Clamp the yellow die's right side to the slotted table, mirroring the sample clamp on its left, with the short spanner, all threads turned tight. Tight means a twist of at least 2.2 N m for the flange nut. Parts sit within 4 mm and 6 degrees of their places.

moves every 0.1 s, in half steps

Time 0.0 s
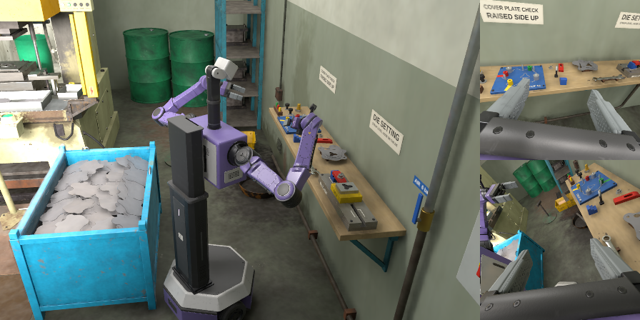C527 R570688701480544588595531507094e553716593 L510685806595528488485510402094e391719805

hold
R500496500 L500496500
R500488500e500488500 L500488500e500488500
R500474500e500472500 L500474500e500472500
R500458500e502460501 L500458500e502460501
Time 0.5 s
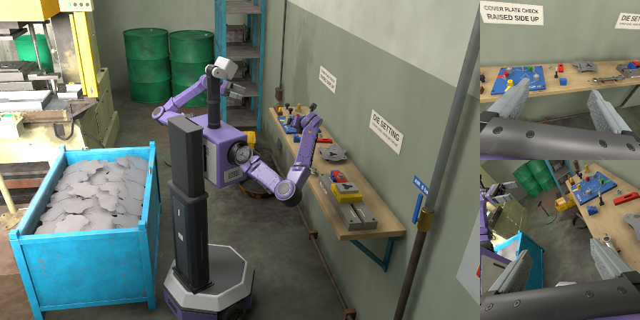C527 R570687701480544588595531507094e553714593 L510683806595528488485510402094e391718805

R500444500e504448502 L500444500e503448503
R500436500e506442502 L500436500e505442504
R500436500e504440502 L500436500e503440503
R500442500e500444500 L500442500e500444500
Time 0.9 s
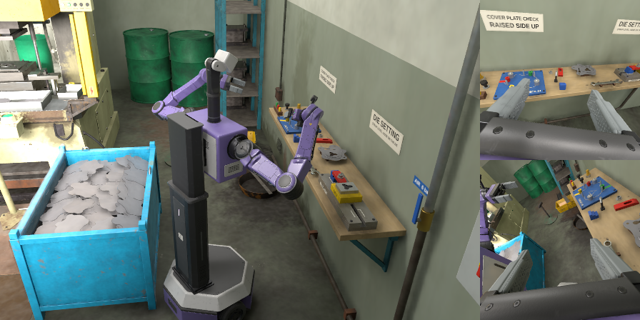C527 R570677701480544587595531507094e554706594 L511674806595528488485510402094e392709806

R500444500e500444500 L500444500e500444500
R500444500e500444500 L500444500e500444500
R500444500e500444500 L500442500e500444500
R500444500e498442499 L500444500e498444499
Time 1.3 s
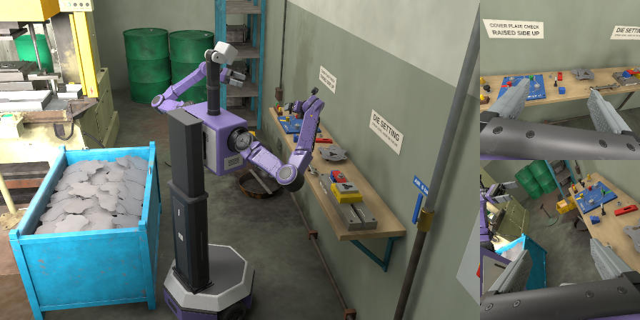C527 R570668701480544588595531507094e554696594 L511664806595528488485510402094e392700806

R500444500e498444499 L500444500e498444499
R498444499e498444499 L498444499e498444499
R498448499e498448499 L498448499e498448499
R500452500e500452500 L500452500e500452500
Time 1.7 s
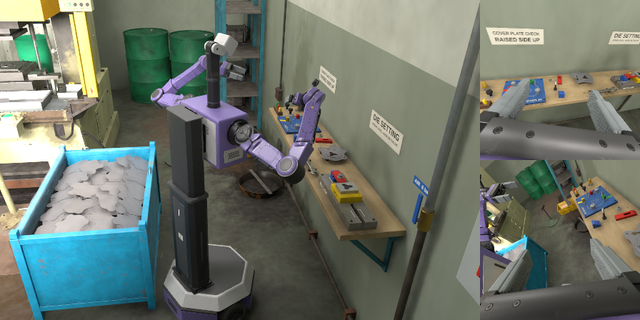C527 R570659701480544588595531507094e554687593 L510655806595528488485510402094e391691806

R500454500e500454500 L500454500e500454500
R500452500e500452500 L500452500e500452500
R500454500e500454500 L500454500e498454499
R500460500e498458499 L500460500e499458497
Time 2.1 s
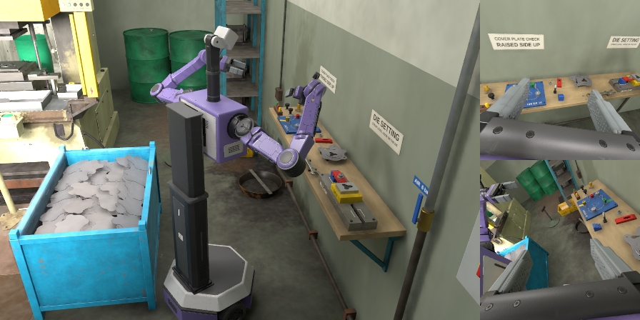C527 R570651701480544587595531507094e554680593 L510648806595528488485510402094e391683806

R500472500e494466498 L500472500e496466494
hold
hold
hold
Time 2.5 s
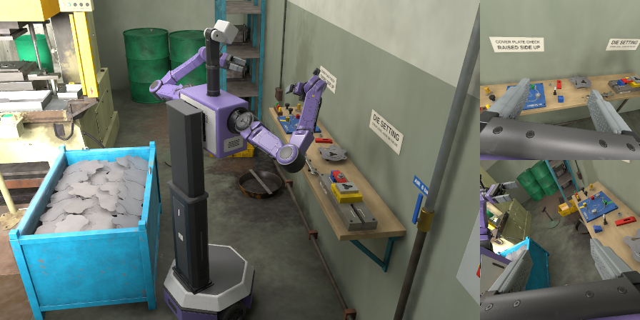C527 R570648701480544588595531507094e553675593 L510644806595528488485510402094e391679805

hold
L509506499500498500460
L520518498499496502460
L543540494498492506461
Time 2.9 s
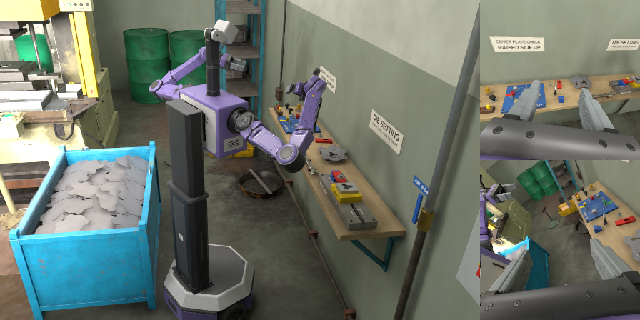C527 R570648701480544588595531507094e553675593 L512645806595528489486510401054e391678805

L566558492497488507500
L584576489496486509500
L596586487496484509500
L601594485496482509500
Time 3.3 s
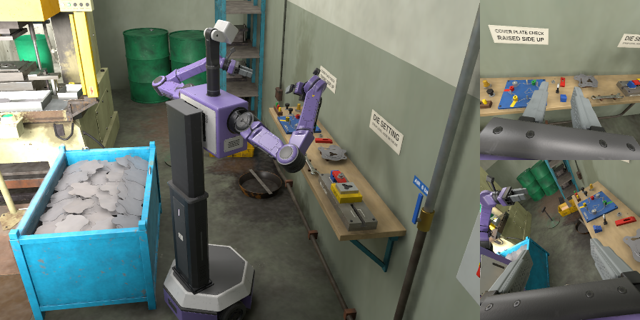C527 R570648701480544588595531506094e553675593 L524656805594533495493507401038e395673810

L604596484495480511500
L604596484495480511500
L606596485495480511500
L606596485496480509500e620454549
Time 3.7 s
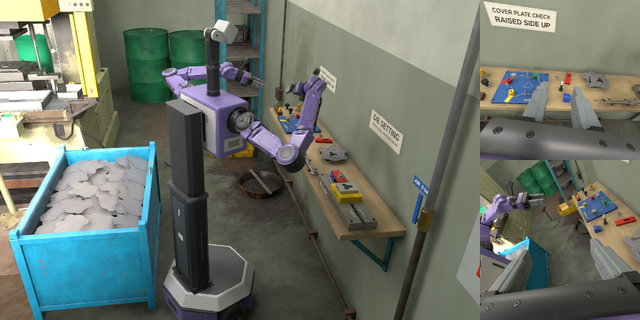C527 R570648701480544588595531506094e553675593 L541672803592539505503504400038e409663819

L605596487496480509500
L605596487496480509500
L605596487494480510500
L604596484494480510500
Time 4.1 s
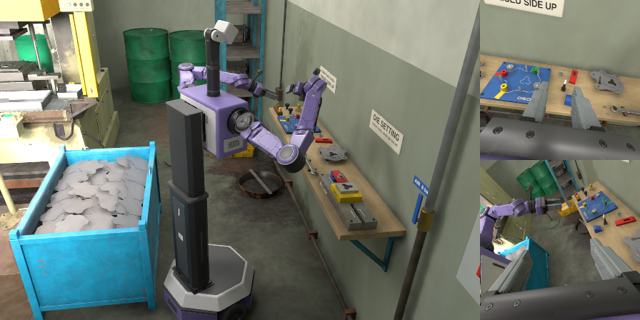C527 R570648701480544588595531506094e553676593 L558688801589544513513502401038e431658825

L604596484495480511500
L603596486496480509500
L605596487496480509500
L605596487496480509500
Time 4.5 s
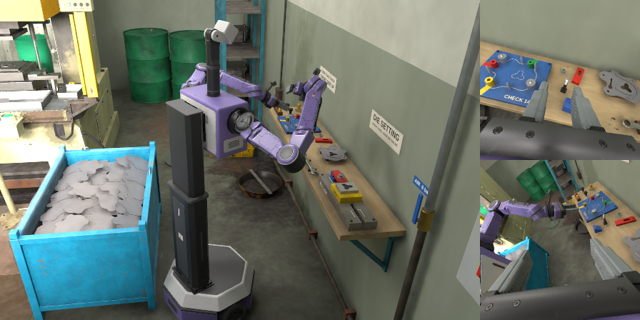C527 R570648701480544588595531506094e553676593 L575703798584550521524501403038e455659824

L603596486495480511500
L597590485495480511500
L588582486496482509500
L569562489497486507500
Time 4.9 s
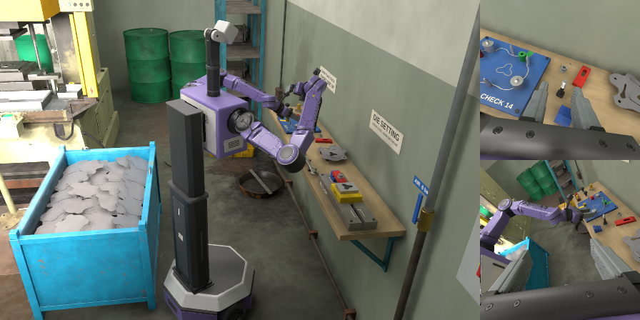C527 R570648701480544587595531506094e553676593 L591718796578556528534500406038e476664817

L548544494498490504500
L525524497
hold
hold
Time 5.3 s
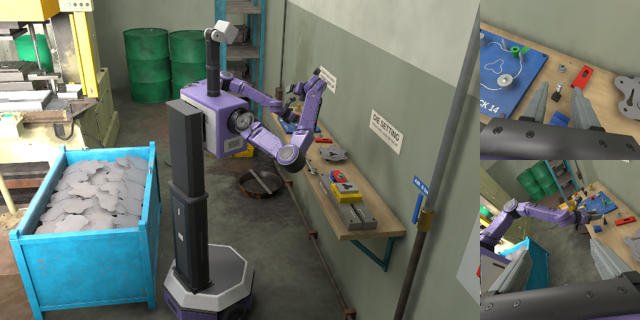C527 R570648701480544588595531507094e553676593 L597724795576557531538500407038e483667813

hold
hold
L506504502
L513512505
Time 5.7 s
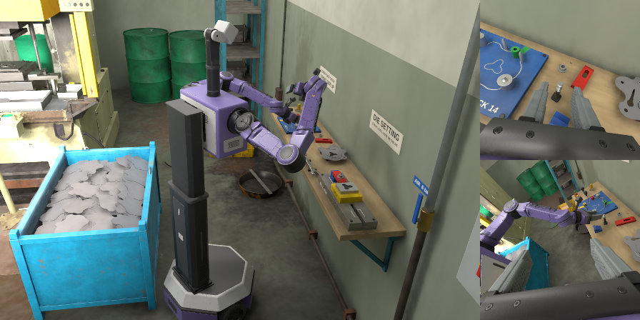C527 R570648701480544588595531507094e553676593 L597724795576557531538500407038e483667813

L525524508
L536534513499500502500
L541544515
L540548514
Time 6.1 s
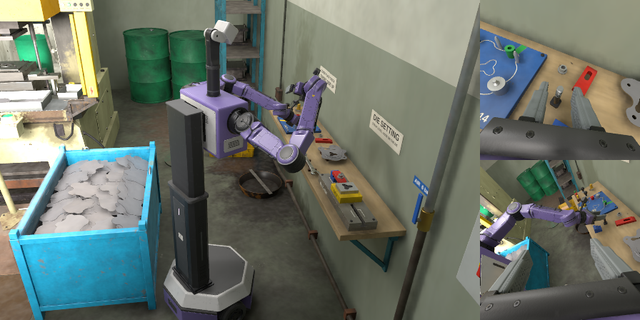C527 R570648701480544588595531506094e553676593 L603730797575558531538500407038e487671810

L530540510
L519530508
L509518504
hold
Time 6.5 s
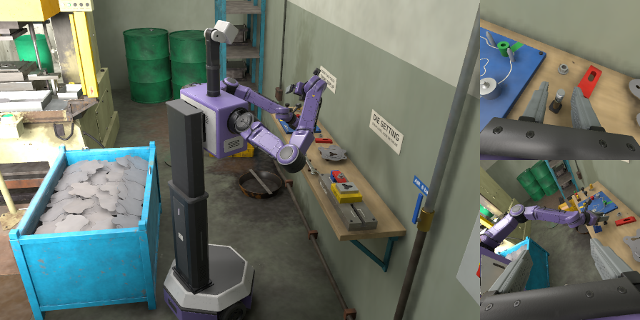C527 R570648701480544588595531507094e553676593 L606735798575558531538500407038e490675807

hold
hold
L500500500500500500462
hold
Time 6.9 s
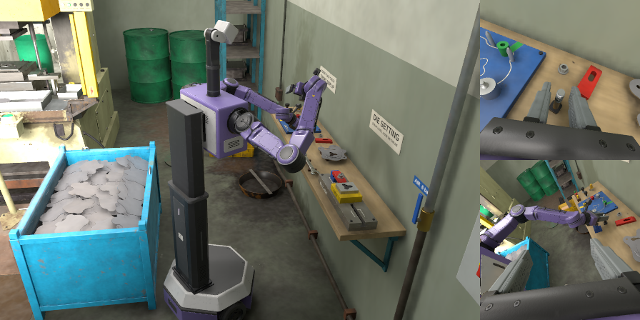C527 R570648701480544588595531507094e553676593 L606735799575558531538500407015e490675807

hold
hold
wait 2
L498486499
L495472502
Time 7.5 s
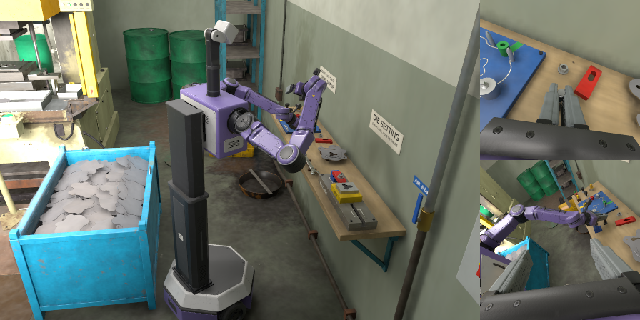C527 R570648701480544588595531507094e553676593 L606735798575558531538500407011e490675807

L481444510500498500500
L462426519
L434418534500496500500
L412420546500496500500
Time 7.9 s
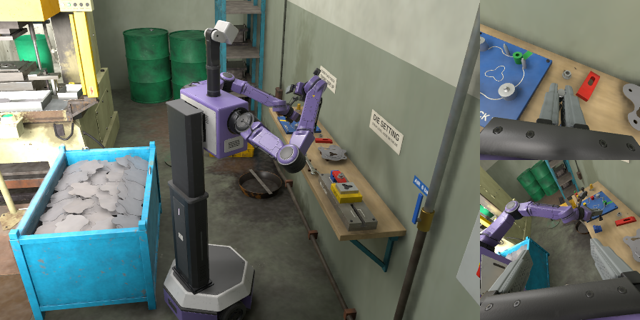C527 R570648701480544588595531507094e553676593 L600723802575558532539500408011e485668812

L395426556500494500500
L386434562500494500500
L382438562500492500500e378472550
L382440562500492500500e373478541
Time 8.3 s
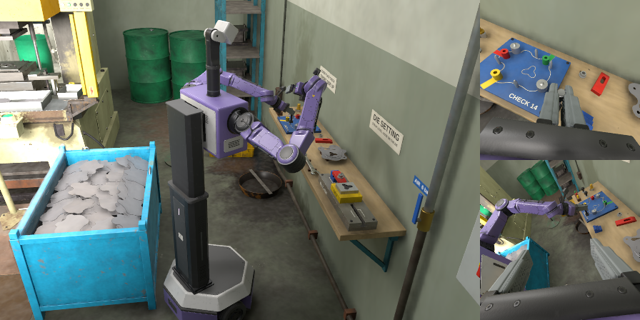C527 R570648701479544588595531507094e553676593 L582712811574558535542500409011e467661821

L382440562500492500500
L382442562500494500500
L388446558500494500500
L399450552500494500500
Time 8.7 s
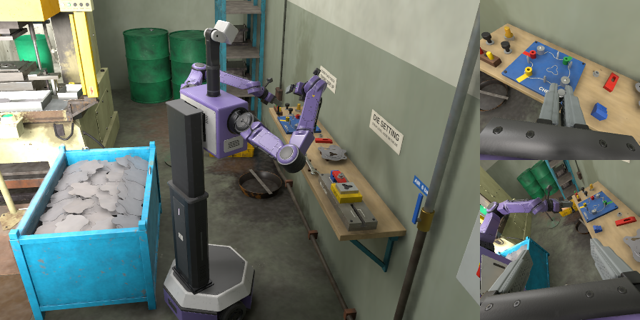C527 R570648701479544588595531507094e553676593 L563703821573557537545500411011e446658825

L421460541
L445472529499496502500
L469484518
hold
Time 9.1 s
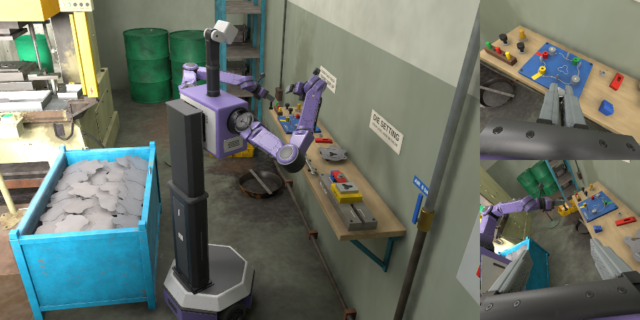C527 R570648701480544588595531507094e553676593 L554698826572558539547500412011e434658825

L495498502
hold
hold
hold
B500500498
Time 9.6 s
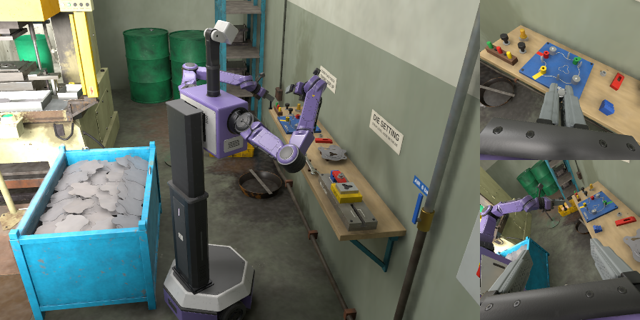C527 R570648701480544588595531507094e553676593 L554698826572558539547500412011e433658825

B501500494
B502500486
B503500479
R501500498 L503500499 B504500471
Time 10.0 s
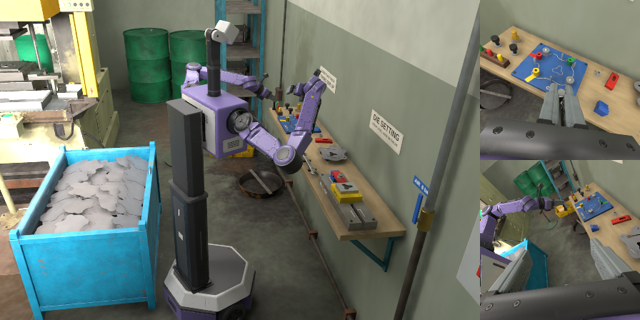C527 R571648697484544588595531502094e550676591 L560698822573558535543500410011e438658826

B506500465
B507500458
R501500498 L503500499 B507500452
B508500446
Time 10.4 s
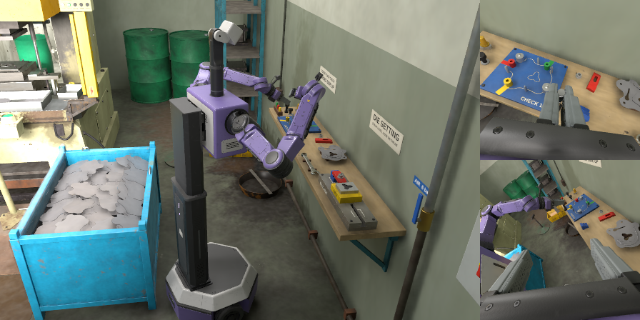C527 R573648684495544590594531490094e539676582 L579699810577558525531500405011e457658830

B509499441
B510499435
R501500498 L501498498 B511499431
B511499428
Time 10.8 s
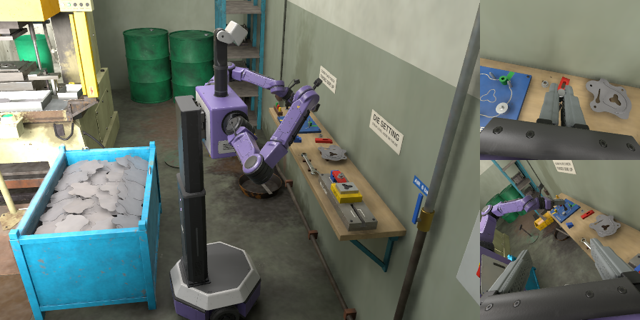C527 R573648665513544589591531471094e520676572 L604698787581558510512500401011e487658831

L501498498 B512499424
B512499421
B513499418
L499500497 B513499416
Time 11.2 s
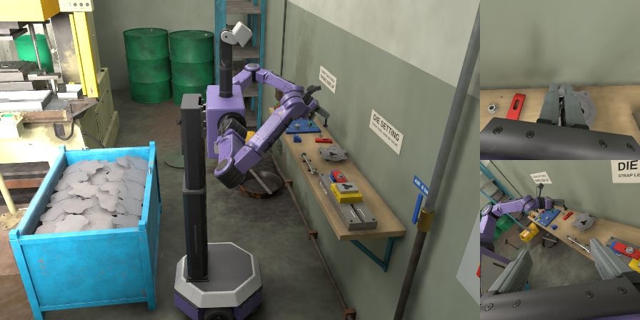C527 R567648642534544583581531451094e495676565 L627698754581558490488500401011e523658824

B513499415
B513499415
B513499415
R498500499 B513499416
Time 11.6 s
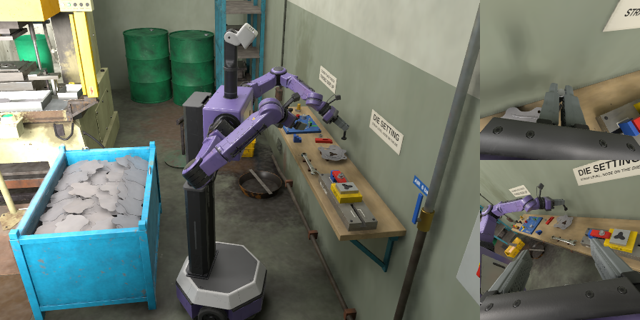C527 R556648620554544572566531432094e466676564 L641699713576558470463500407011e559658807

B513499417
B512499419
B512499421
B512499424
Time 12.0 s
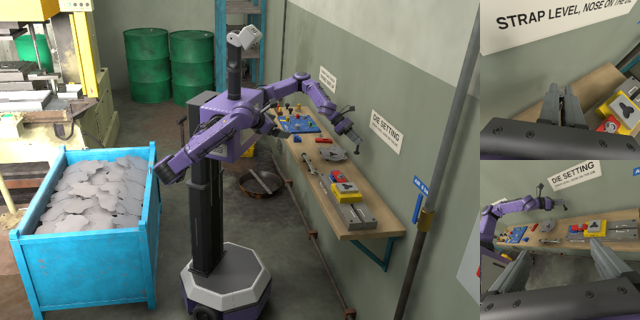C527 R540648603569544557548531418094e440676570 L645699673566558453442500418011e588658784

B511499428
B510499433
L499498502 B510499438
B509499443
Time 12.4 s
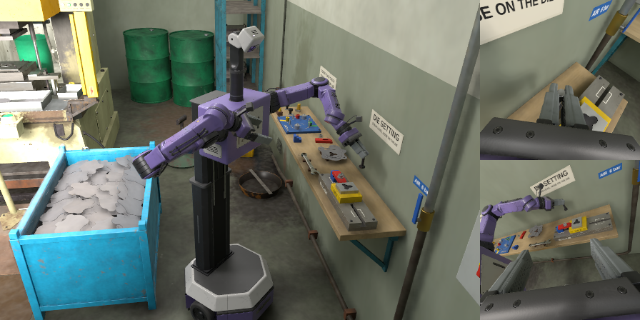C527 R525648592579544542531531410094e419676580 L642698640556558441427500431011e608658759

B508499448
L501500503 B507499454
B506499460
R501500503 B505499467
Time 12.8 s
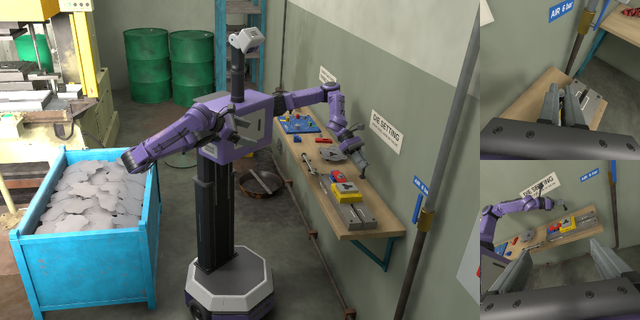C527 R513648586584544531519531407094e406676589 L636699618548558434419500442011e618658739

B504499474
L501498503 B503499481
R502498501 B501499488
R502498501 L500498504
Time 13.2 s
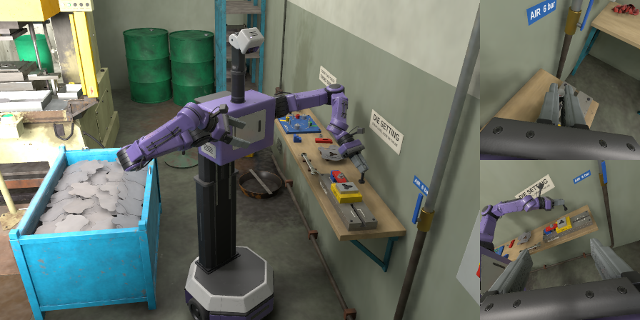C527 R509648584586544527514531406094e401676593 L633699610544558432416500446011e622658731

hold
hold
hold
hold
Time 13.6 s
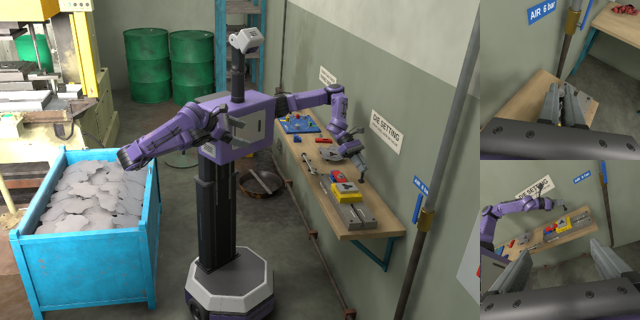C527 R509648585586544527514531406094e401676593 L633698611544558431416500446011e622658731

L496508494 B500500500
L493520491500502500500
L485544479500504500500
L480566470498506499500
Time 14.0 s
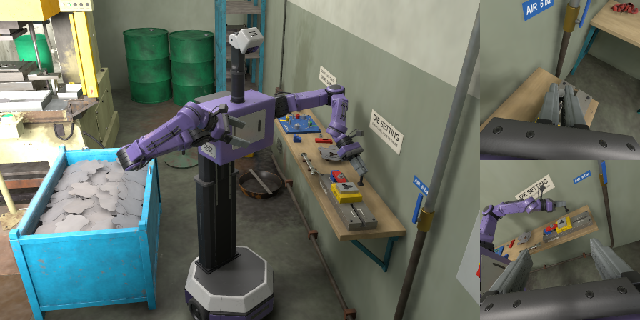C527 R509647585586544527514531406094e401676593 L631703609543558431415500447011e622659729

L473582461498508499500
L473584461498508499500
L477568467500508500500
L481550477
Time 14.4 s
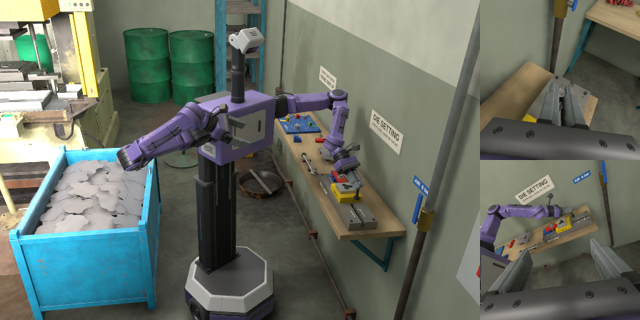C527 R509648585586544527514531406094e401676593 L627715603541557429413500450011e624662722

hold
L493512495
hold
hold
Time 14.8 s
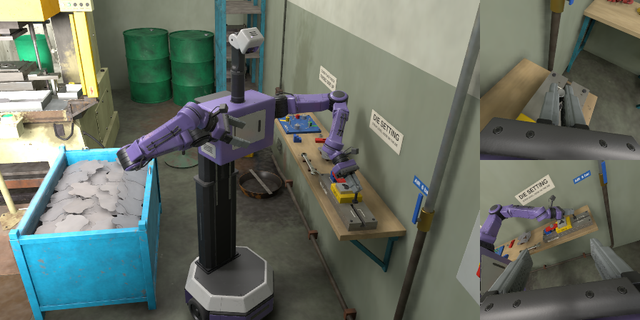C527 R509648585586544527514531406094e401676593 L626718602540558429413500451011e624663719

hold
L502500490
L505500478
L508504454
L510506428
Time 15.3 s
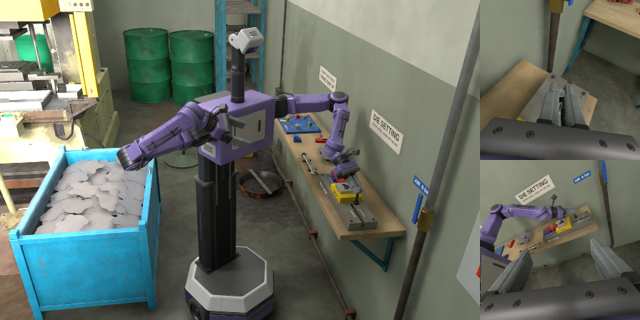C527 R509647585586544527514531406094e401676593 L627718599540558429413500451011e624663716

L513508404
L514510387498500499500
L515516383
L514524391
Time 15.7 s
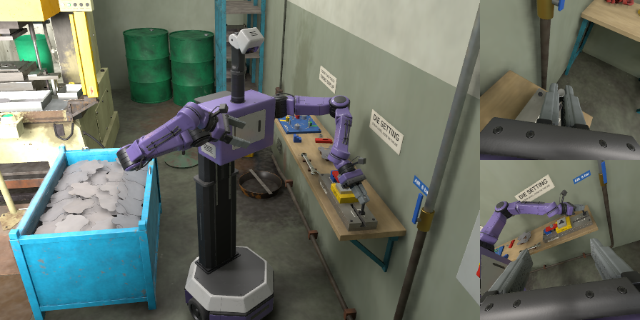C527 R509648585586544527514531406094e401676593 L629720582540558429413500451011e622664700

L509540426
L504552465
L500552494
L499542508
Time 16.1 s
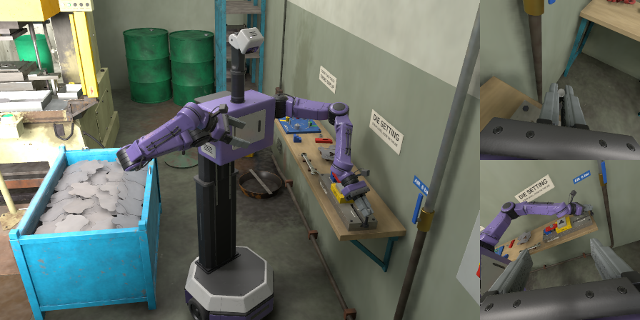C527 R509648584586544527514531406094e401676593 L630727573540557429413500451011e619669691

L498524510
L498514510
L499504508
hold
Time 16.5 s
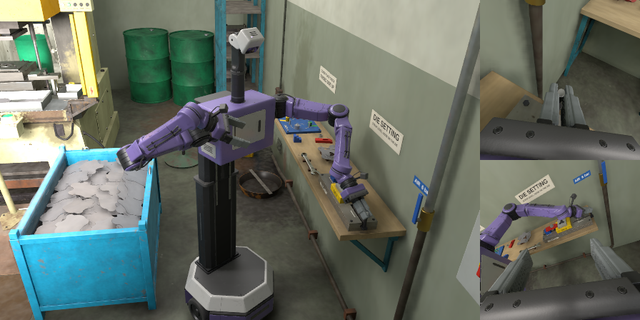C527 R509648585586544527514531406094e401676593 L630731574540557428413500451011e619671692

L500500504
hold
L501502503502500501500
hold
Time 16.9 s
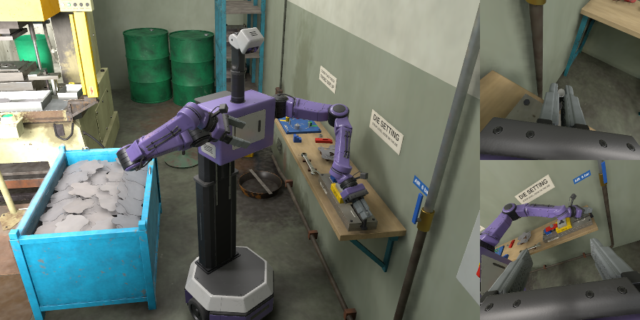C527 R509648585586544527514531406094e401676593 L630731574540557428413500451011e619671692

L499502502504500500500
L498498504
hold
L498496504
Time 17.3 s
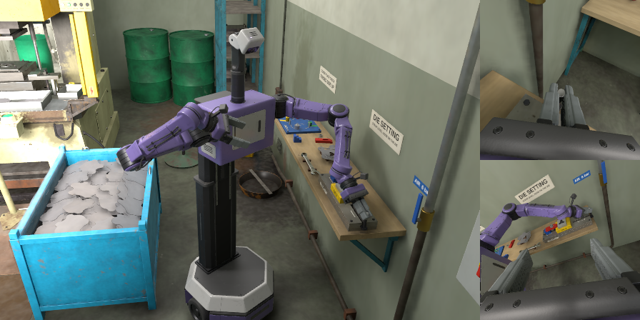C527 R509648584586544527514531406094e401676593 L630731574540558429413500451011e619670692

L498494504504500502500
L498492504
L498496504506500500500
L498500504508502501500
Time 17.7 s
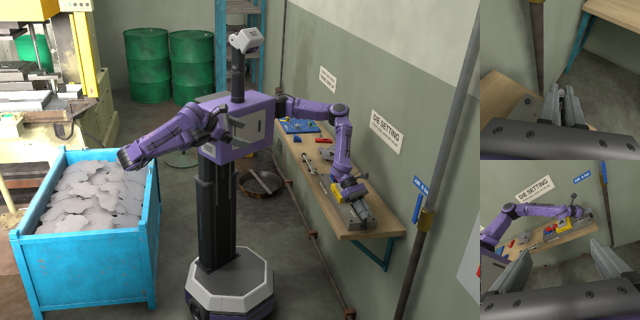C527 R509648585586544527514531406094e401676593 L630731575540560430413501451011e619669692

hold
L499500502504500500500
L500500500
hold
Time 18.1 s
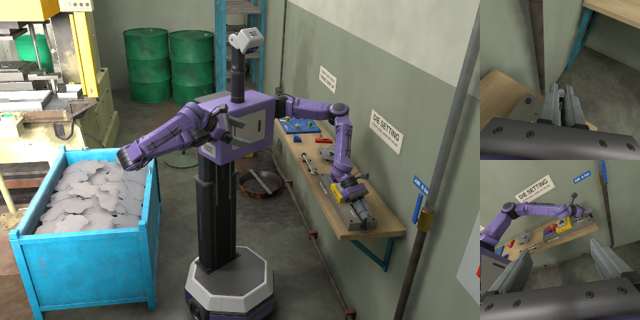C527 R509648585586544527514531406094e401676593 L630731575540561432413502451011e619668691

hold
L499500508498500499500
L497498518
L494500536496500500500
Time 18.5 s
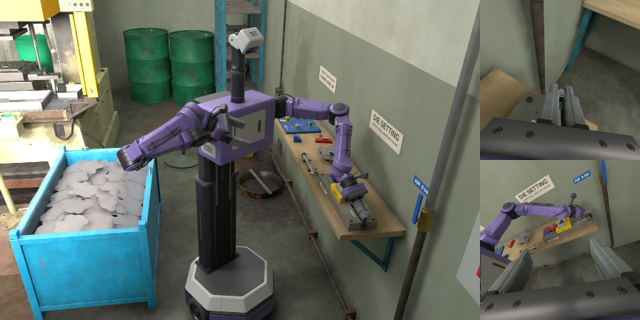C527 R509648585586544527514531406094e401676593 L630731576540561431413502451011e619668692

L493498553
L490500572496500500500
L489500586
L487500594
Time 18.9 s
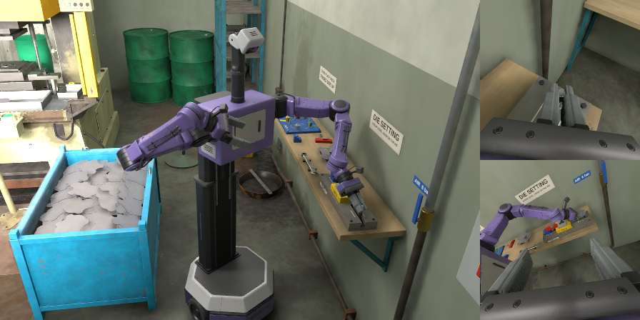C527 R509648585586544527514531406094e401676593 L628731588540559430413501451011e622668701

L487500596
L486500592
L488500582
L491500563500500500500
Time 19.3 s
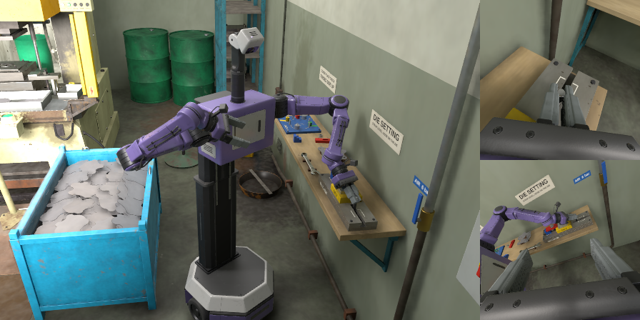C527 R509648585586544527514531406094e401676593 L626731602540559430413501451011e624668715

L495500543
L497500523
L498500510500500500512
hold
